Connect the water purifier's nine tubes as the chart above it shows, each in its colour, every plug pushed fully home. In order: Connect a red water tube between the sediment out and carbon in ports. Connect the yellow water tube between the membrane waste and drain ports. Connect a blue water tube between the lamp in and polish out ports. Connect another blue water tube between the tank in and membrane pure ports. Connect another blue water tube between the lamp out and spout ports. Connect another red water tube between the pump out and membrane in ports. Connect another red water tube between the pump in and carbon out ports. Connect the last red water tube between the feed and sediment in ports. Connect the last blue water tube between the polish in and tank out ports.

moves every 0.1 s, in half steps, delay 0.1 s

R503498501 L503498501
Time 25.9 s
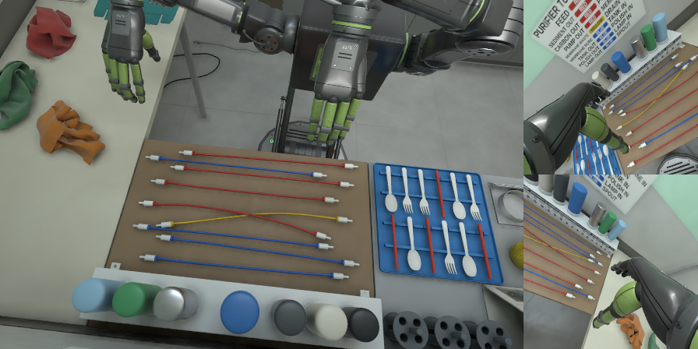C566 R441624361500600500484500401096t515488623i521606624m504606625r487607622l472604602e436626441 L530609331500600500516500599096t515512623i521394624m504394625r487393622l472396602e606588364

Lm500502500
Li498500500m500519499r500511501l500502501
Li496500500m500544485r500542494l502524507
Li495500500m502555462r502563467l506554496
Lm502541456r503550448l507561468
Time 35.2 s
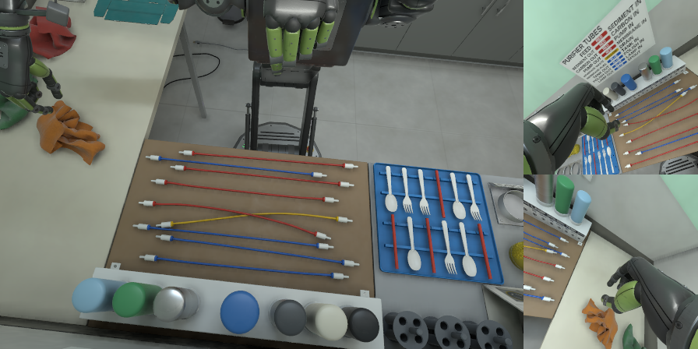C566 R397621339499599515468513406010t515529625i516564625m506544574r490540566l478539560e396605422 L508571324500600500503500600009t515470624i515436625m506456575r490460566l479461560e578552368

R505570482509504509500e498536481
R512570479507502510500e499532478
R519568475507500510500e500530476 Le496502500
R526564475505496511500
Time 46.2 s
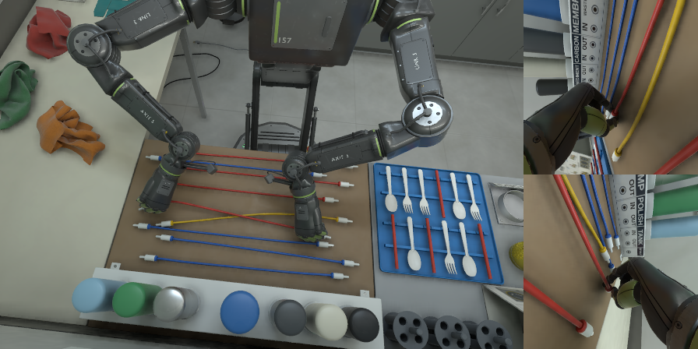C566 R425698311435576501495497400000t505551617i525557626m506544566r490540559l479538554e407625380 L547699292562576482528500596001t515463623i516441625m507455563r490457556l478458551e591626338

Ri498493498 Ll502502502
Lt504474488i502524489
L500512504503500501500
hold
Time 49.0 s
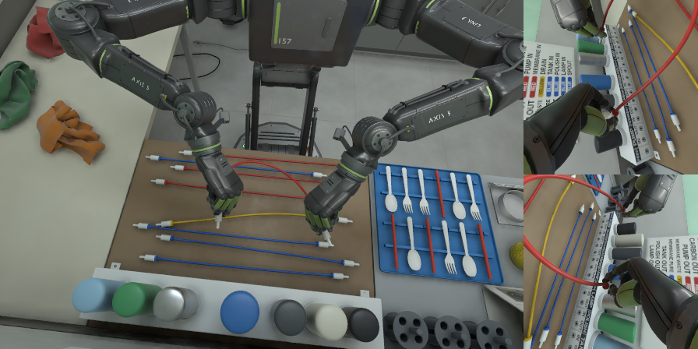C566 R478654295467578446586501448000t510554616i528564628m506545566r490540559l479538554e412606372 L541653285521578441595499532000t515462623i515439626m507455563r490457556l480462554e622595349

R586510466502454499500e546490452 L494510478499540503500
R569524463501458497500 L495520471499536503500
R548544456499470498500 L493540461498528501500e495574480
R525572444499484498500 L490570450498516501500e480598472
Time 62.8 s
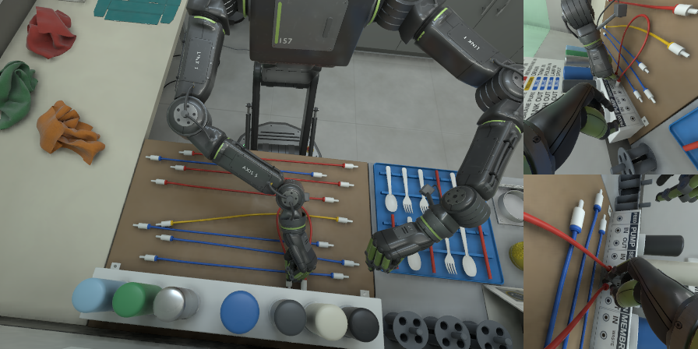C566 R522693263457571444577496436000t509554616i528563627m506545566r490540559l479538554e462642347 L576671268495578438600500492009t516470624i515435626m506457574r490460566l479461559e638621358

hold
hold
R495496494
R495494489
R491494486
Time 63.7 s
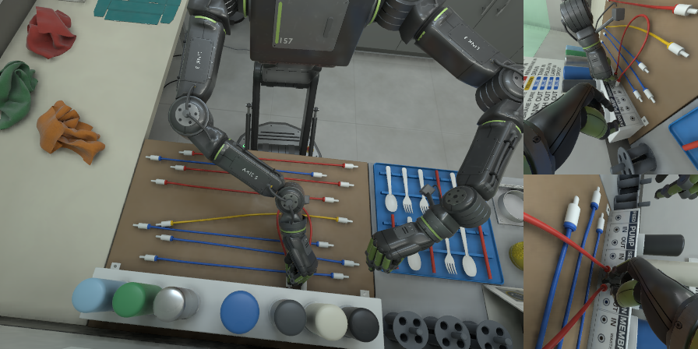C566 R522692261458571444578496437000t510556616i528563627m506545566r490540559l479538554e463642346 L576671268495578438600500492009t516470624i515435626m506457574r490460566l479461559e638621358

hold
hold
R495498498t503504498i498496499
R500498504500500500500t500499500i500499500m500500501
R503498505t500498500i501502500m500500501
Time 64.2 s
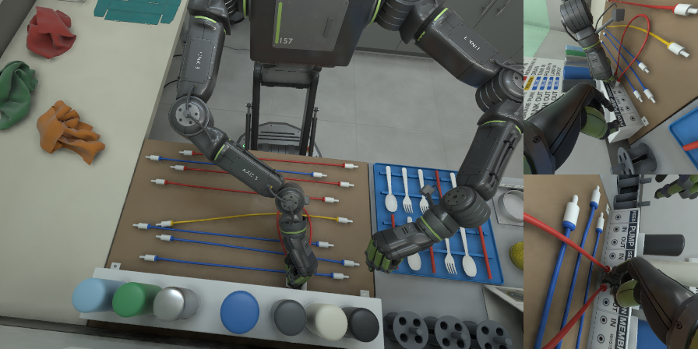C566 R522692261457571444577496437000t510556616i528563627m506545566r490540559l479538554e463642346 L576671267495578438600500492009t516470624i515435626m506457574r490460566l479461559e638621357

R504498503t500496501i501504500m500500501
R505494506500496500500t501487504i498507499m500500502r500500502l500500501
R505492511502488499500t504479507i491507499m500500502l500500502
R506494513503478501500t505478507i489505498m500499505r500501504l500501504
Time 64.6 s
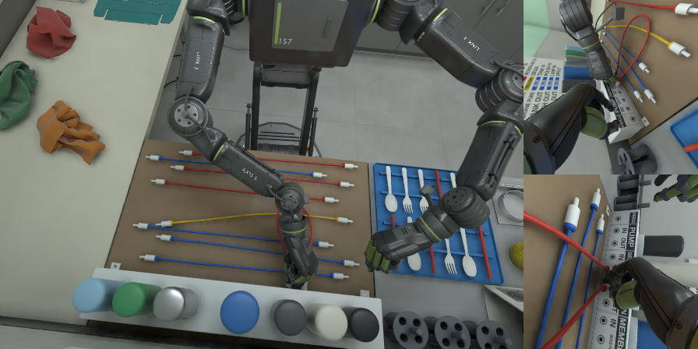C566 R522692261458571443578496438000t510550617i528564627m506545567r490540559l478538554e462642346 L576671267495578438600500491009t516470624i515435626m506457574r490460566l479461559e638621357

R503496516504468500500t503486504i488502498m500499505r500501504
R498496514507464501500t502494502i495498499m500499505r500500504l501501503
R493496514507466501500i498497500
R494496516506466499500m500500502r500500502
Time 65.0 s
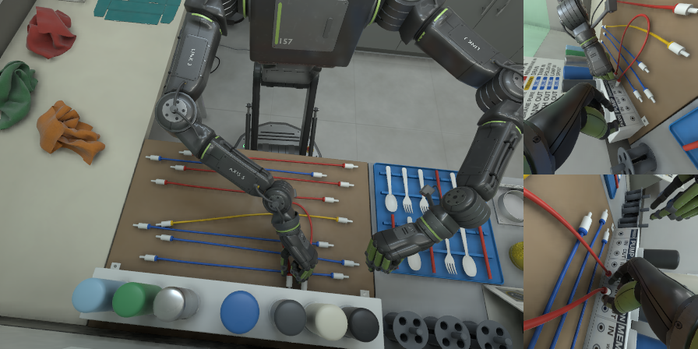C566 R524692264471573438590499456012t514530624i515569625m506544572r490541564l478539558e456638346 L576671267495578438600500492009t516470624i515435626m506457574r490460566l479461559e638621358

R496500520506464499500t500499500i500498500r500500501
R495504518506466499500i500498500
R494508511504472500500e501452488
R494508505504482498500
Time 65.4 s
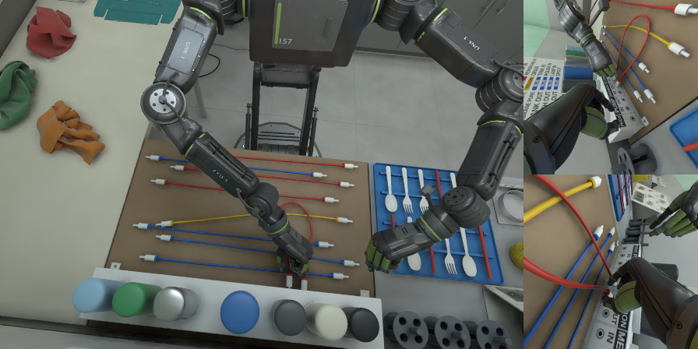C566 R524692267489576436599500483011t515528624i515566625m506543574r490540566l479539559e451631346 L576671267495578438600500491009t516470624i515435626m506457574r490460566l479461559e638621358

R497506504502492499500
hold
R498498505500498500500
hold
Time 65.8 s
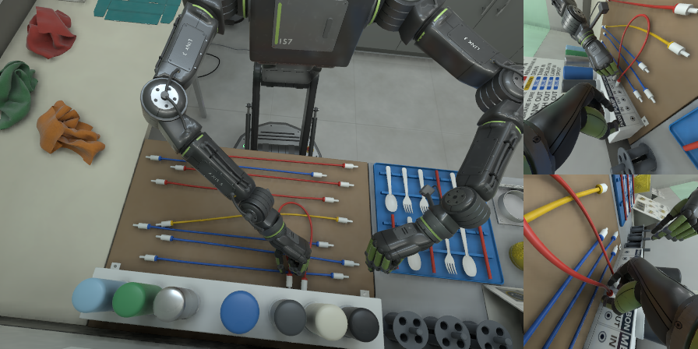C566 R524694267493576436599500489011t515528624i515565625m506543574r490540566l479539559e452626345 L576671267495578438600500492009t516470624i515435626m506457574r490460566l479461559e638621358

hold
R500500504
hold
Rt500504500i500496500
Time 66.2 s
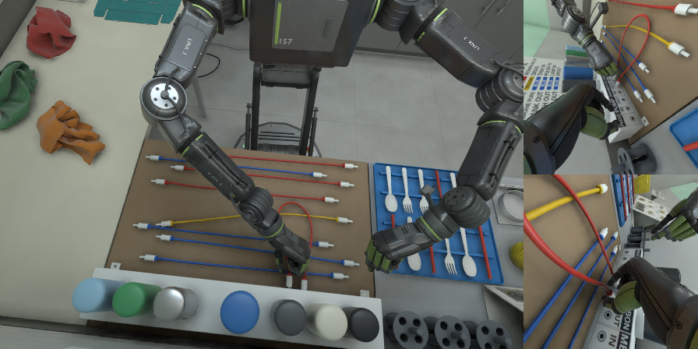C566 R524694267493576436599500490011t515528624i515565625m506543574r490540566l479539559e452625345 L576671267495578438600500491009t516470624i515435626m506457574r490460566l479461559e638621358

R501496506502500499500
Rt500504500i500496500
Rt500504500i500495500
Rt500504500
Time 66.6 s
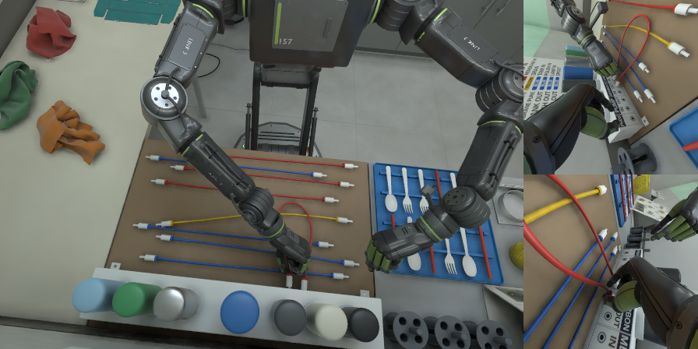C566 R524694267494577436599500490006t515532624i515562625m506544574r490540566l479539559e452625345 L576671267495578438600500492009t516470624i515435626m506457574r490460566l479461559e638621358

Rt500504500i500495500
Rt500504500i500495500
Rt500504500i500495500
R499498503t500504500i501495500
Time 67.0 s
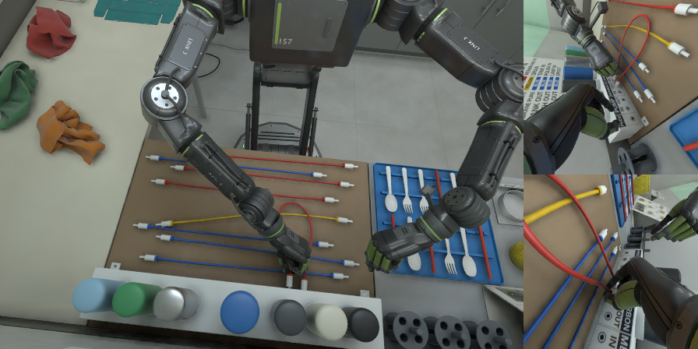C566 R524694267494577436599500490000t515536624i516556626m506544574r490540566l479539559e452625345 L576671267495578438600500492009t516470624i515435626m506457574r490460566l479461559e638621358

R495498498500498500500t500506500i501494499
R492498493500496500500t500507499i501493498
R490496489500494500500t500505499i501496499
R490496487t500511496i502488496m500500499r500500499
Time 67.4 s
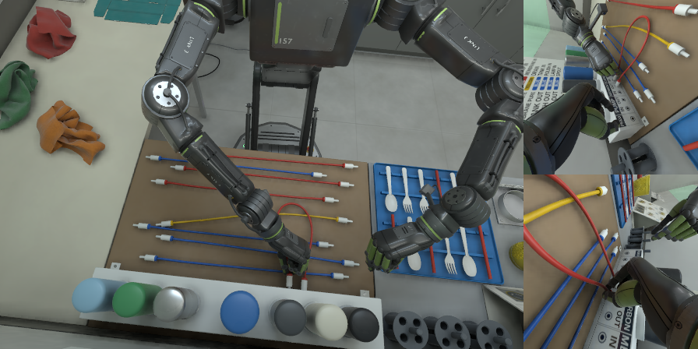C566 R524694267495577437600500492000t516537625i516554626m506544574r490540566l479539559e453624344 L576671268495578438600500492009t516470624i515435626m506457574r490460566l479461559e638621358

R491496485498496501500m500500498l500500499
R492496482r500500498l500500498
R490496478m500500498
R488496475t499511497
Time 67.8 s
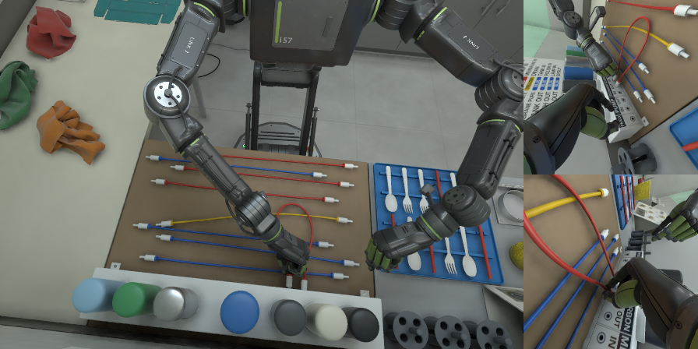C566 R524694266497578438600500496000t517537625i517553626m506544572r490540565l479539558e453625344 L576671268495578438600500492009t516470624i515435626m506457574r490460566l479461559e638622357

R489496472
R488494470
hold
hold
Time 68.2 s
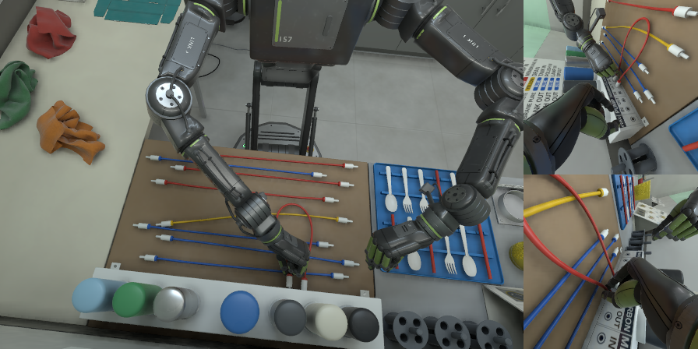C566 R524694266497579438600500496000t517537625i518553626m506544571r490540564l479539557e454627344 L576671268495578438600500492009t516470624i515435626m506457574r490460566l479461559e637622357

R490492478
R492490484
R494490483
R494490483
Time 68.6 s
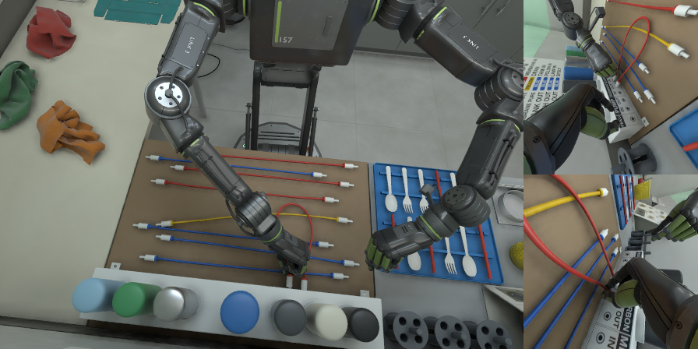C566 R524694266497578438600500496000t517537625i518553626m506544571r490540564l479539557e453626344 L576671268495578438600500491009t516470624i515435626m506457574r490460566l479461559e637622357

R493490481
R492492479
R492492482r500500499
R492492479
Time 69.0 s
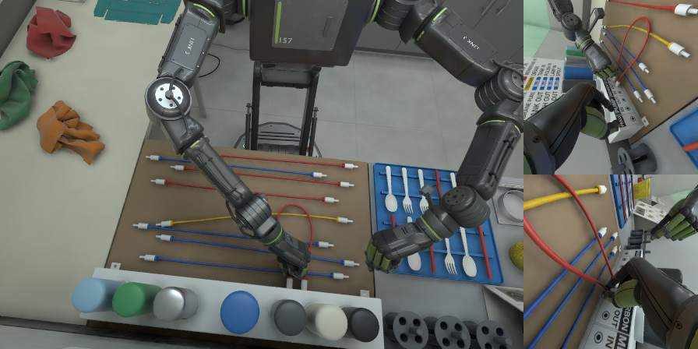C566 R524693265497578438600500496000t517537625i517553626m506544571r490540564l479539557e454626344 L576671268495578438600500491009t516470624i515435626m506457574r490460566l479461559e637622357

hold
hold
R495496494497502499500i501490497
R498500505500502500500t498506498i500495498r500500501
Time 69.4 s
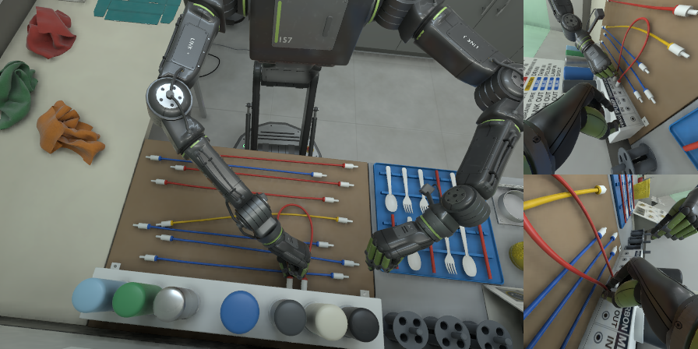C566 R524693265497578438600500496000t517537625i517553626m506544571r490540563l479539557e454627344 L576671268495578438600500492009t516470624i515435626m506457574r490460566l479461559e637622357

R499500507t498498499i499504500m500500502r500500502l500500502
R498496505500500500500t498493499i498512500m500500503 L501496506
R498480505t498492500i498510499r500500502e499484498 L515492522500496500500
R500462509t499493500e496472497 L530490537500490500500
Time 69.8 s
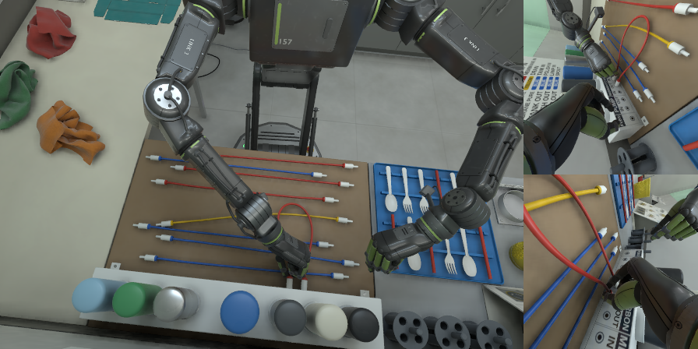C566 R524693265497579438600501495004t516533624i516560626m506544574r490540565l479539559e453625344 L576671268495578438600500492009t516470624i515435626m506457574r490460566l479461559e638622358

R500452513t500497500e489470501 L544490546499476498500
R499456516i500501500e491474500 L547494549499464498500
R496464515i500499500e490472502 L538494544500460500500
R496474515 L529496537500458500500e526482532
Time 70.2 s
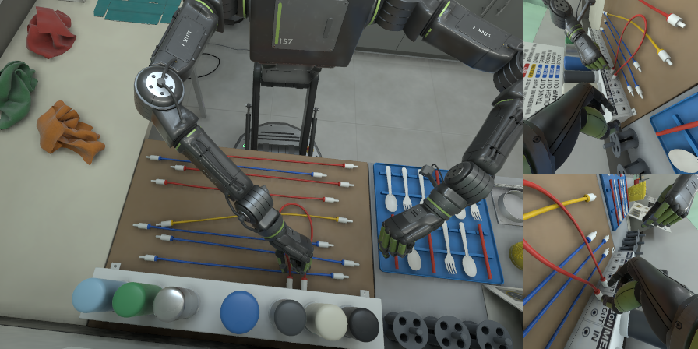C566 R524685267497578438600500495010t515529624i515565625m506544574r490540566l479539559e451617344 L585670276506578438600499509009t516470624i515435626m506457574r490460566l479461559e647616367

R496478515501506502500e496474502 L525496535502458499500e522500527
R497478517501516502500e498476501 L526496532502456499500
R499482521500526500500t500501500e491492504 L528496531500456500500
R499482521500538500500i500501500 L527496529497456499500
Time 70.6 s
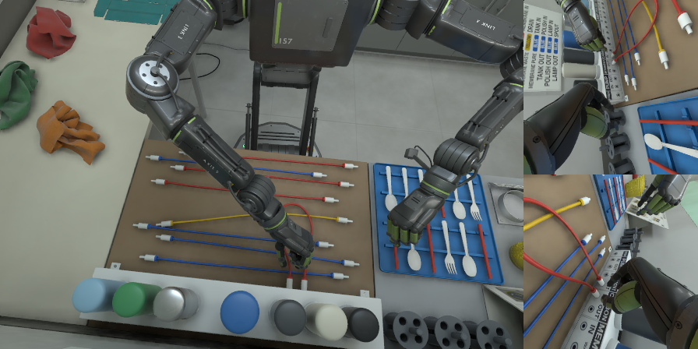C566 R523680270493579439599501490010t515529624i515564625m506544574r490540566l479539559e450611345 L592670283525578443592499539009t516470624i515435626m506457574r490460566l479461559e652615374

R496480520500546500500 L526496527499456498500
R495478518497550499500 L524494524500456500500
R493482519497552499500 L524496522499456498500
R494482520498552501500e529504491 L522500523499458498500
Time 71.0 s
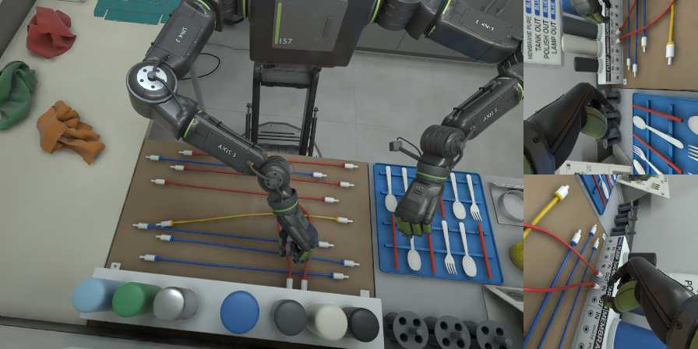C566 R522676274474579444591501459009t515530624i515564625m506544574r490540566l479539559e449616345 L599669290543578454574500567009t516470624i515435626m506457574r490460566l479461559e654617377

R492482521496552502500e537498489 L521500521499458498500
R491484524496550502500e545494488 L521502521499456498500
R490484525498550501500e543496489 L520500519499456498500
R489486523501552502500 L517502517501458497500e480508472
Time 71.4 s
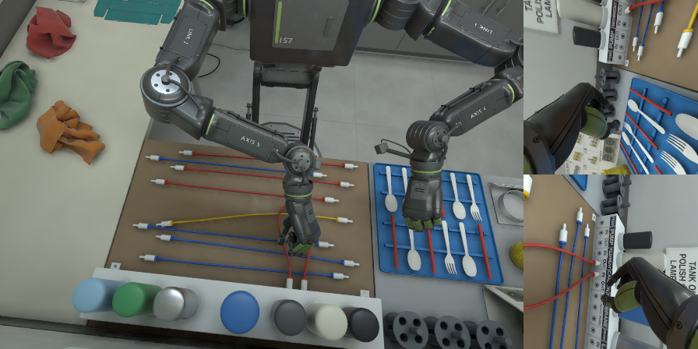C566 R520672279452577459565500424009t515530624i515564625m506544574r490540566l479539559e456616343 L606669295557577471545500589009t516470624i515435626m506457574r490460566l479461559e652618374

R489490527501552502500 L517506517502460499500e481508474
R489484527498550501500 L516498515499464498500e483502477
R486496531499548503500 L517506518501468497500e488506484
R483500534499542503500 L519506517499476498500e495506494
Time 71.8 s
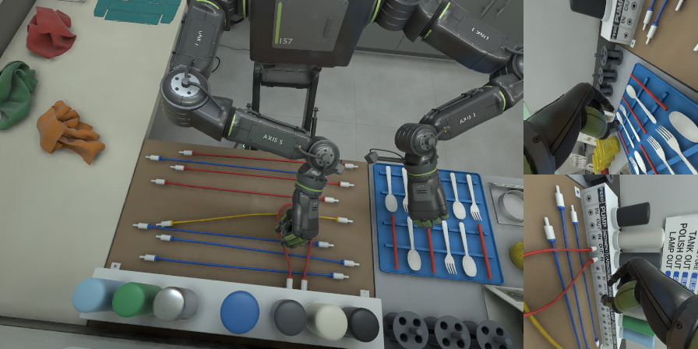C566 R517671286440577480532500405009t515530624i515564625m506544574r490540566l479539559e465615341 L610671299563577489518500598009t516470624i515435626m506457574r490460566l479461559e648620369

R482508537501532502500e522506499 L517510518500486500500e501502502
R485516534500516500500e506506499 L514510516500494500500e506502508
R490518525500504500500 L508506512
L502504508
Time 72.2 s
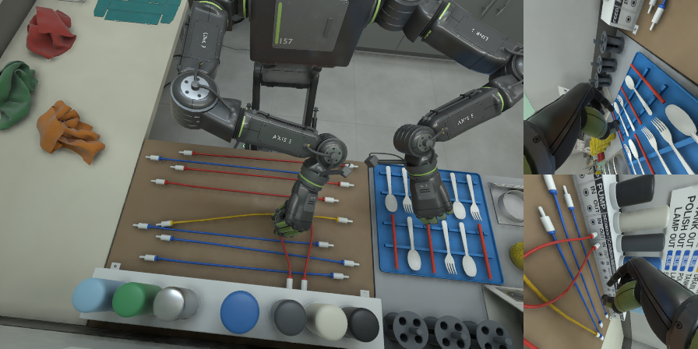C566 R514673293437577491514500401009t515530624i515564625m506544574r490540566l479539559e469617341 L614673303564577495508500600009t516470624i515435626m506457574r490460566l479461559e649621370

R497502504
L498498501
hold
hold
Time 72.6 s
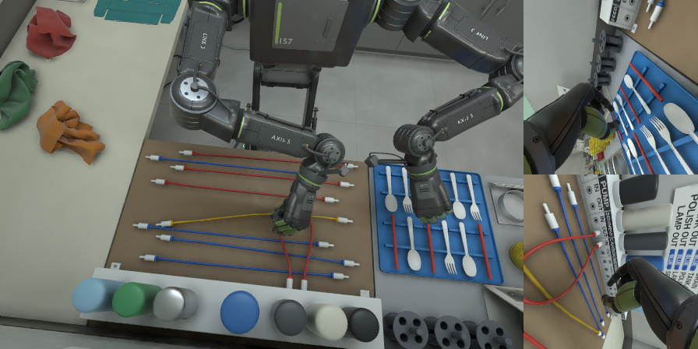C566 R514674294436577492514501401009t515530624i515564625m506544574r490540566l479539559e469618341 L614674303564577495508500600009t516470624i515435626m506457574r490460566l479461559e649621370

hold
L496496502
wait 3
B500495499
B499483497
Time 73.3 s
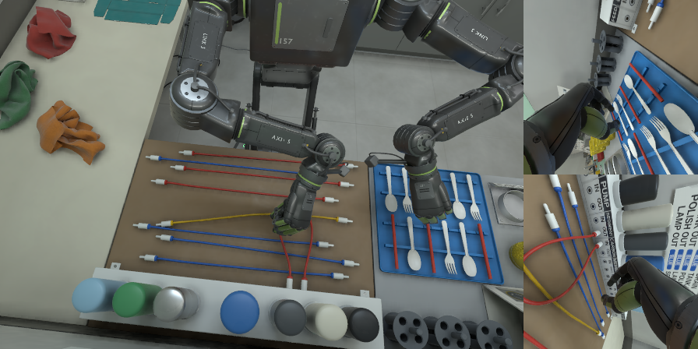C566 R514674294436577492514501401009t515530624i515564625m506544574r490540566l479539559e469618341 L614674303564577495508500600009t516470624i515435626m506457574r490460566l479461559e649621370

B499469495
B499457493
B498448492
B498442491
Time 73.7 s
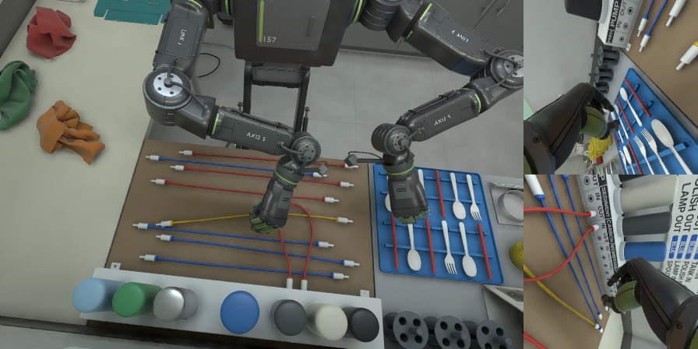C566 R500674295436576493512501401009t515530624i515564625m506544574r490540566l479539559e455618342 L601674302563577494510500600009t516470624i515435626m506457574r490460566l479461559e636621368

B498442491
B498447491
L507500501 B498456493
B499468495
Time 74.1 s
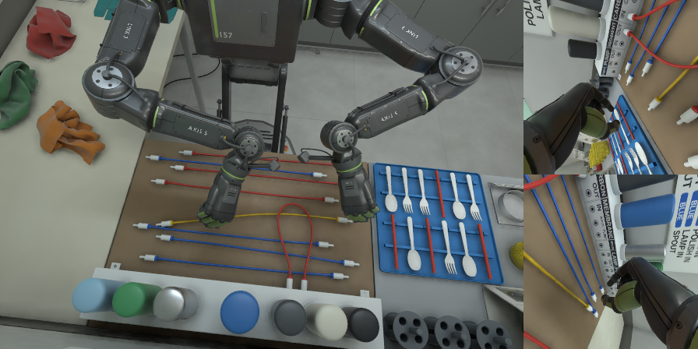C566 R468674298436577494509501400009t515530624i515564625m506544574r490540566l479539559e429618346 L569673302564576492513500599009t516470624i515435626m506457574r490460566l479461559e610621368

B499482497
hold
hold
hold
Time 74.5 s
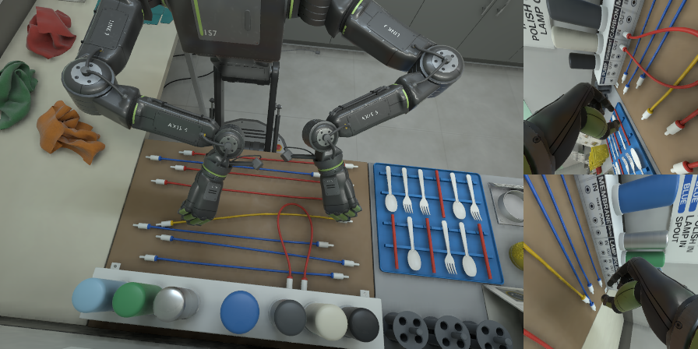C566 R460674299436577495509501400009t515530624i515564625m506544574r490540566l479539559e419618348 L561673303564576491513500599009t516470624i515435626m506457574r490460566l479461559e600621368

hold
R490498502
hold
hold
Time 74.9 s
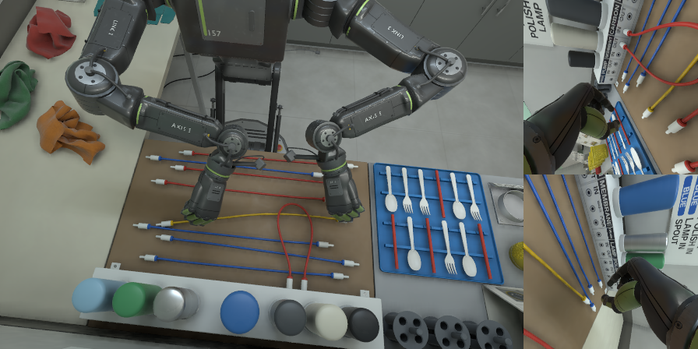C566 R462674299436577495509501400009t515530624i515564625m506544574r490540566l479539559e419618348 L563674303563577491513500599009t516470624i515435626m506457574r490460566l479461559e600621368

hold
hold
R503518501 L502518504
R503540501 L503542505
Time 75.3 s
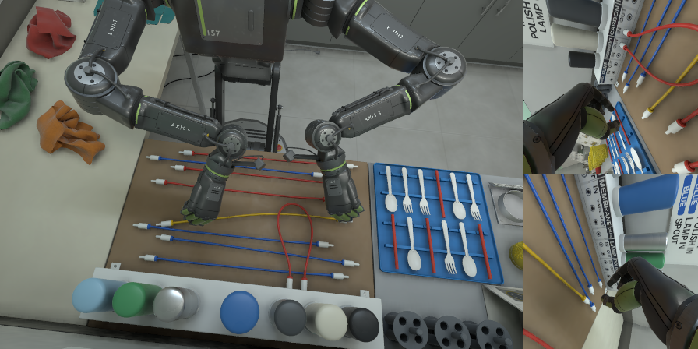C566 R461675299436577495509501400009t515530624i515564625m506544574r490540566l479539559e419618348 L562674303563577491513500599009t516470624i515435626m506457574r490460566l479461559e600621368

R504560500 L504560505
R507566501497498499500 L506568504500498500500
R505556502 L504558505
R501536502 L502536504
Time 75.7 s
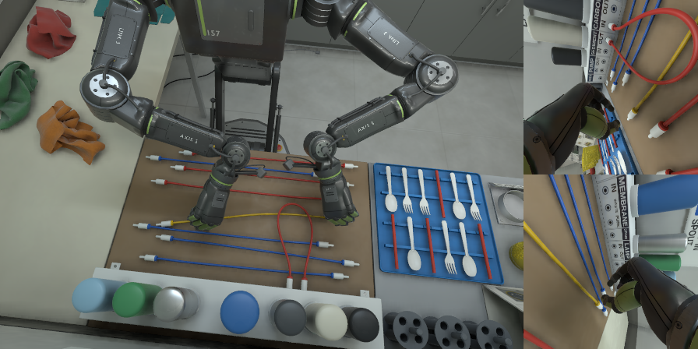C566 R463687298436577494509500400009t515530624i515564625m506544574r490540566l479539559e422625348 L564686303564577492513500599009t516470624i515435626m506457574r490460566l479461559e600626368

R499518503 L500516504
hold
hold
hold
L496506502
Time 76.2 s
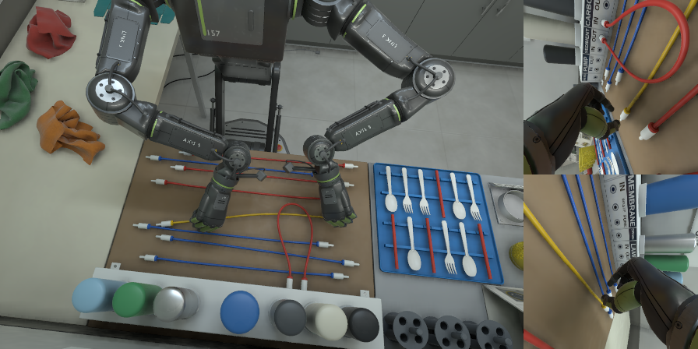C566 R463692298436577494509500400009t515530624i515564625m506544574r490540566l479539559e423629349 L564691303564577492512500599009t516470624i515435626m506457574r490460566l479461559e599628368

L495514503
L493514503
L495512504e495500494
L497514504
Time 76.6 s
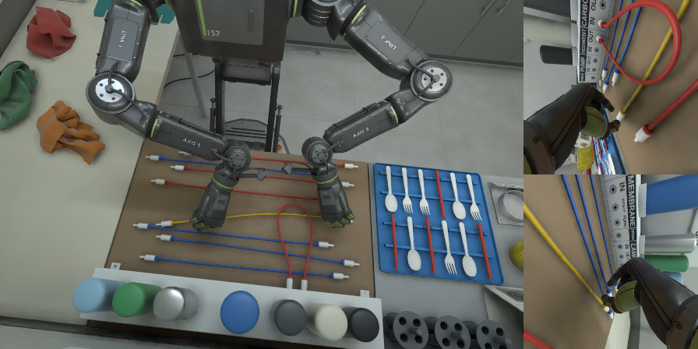C566 R463692298436577494509500400009t515530624i515564625m506544574r490540566l479539559e423628349 L563694303564577492512500599009t516470624i515435626m506457574r490460566l479461559e598630368

L499516503
L499516503
L498514501
hold
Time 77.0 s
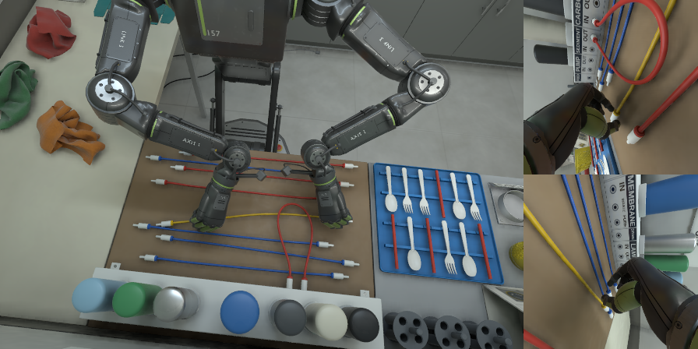C566 R463692298436577494509500400009t515530624i515564625m506544574r490540566l479539559e423628349 L563698304564577492512500599009t516470624i515435626m506457574r490460566l479461559e598631367

L497500504
hold
L499500503t500500501
Lt500497501i501506500
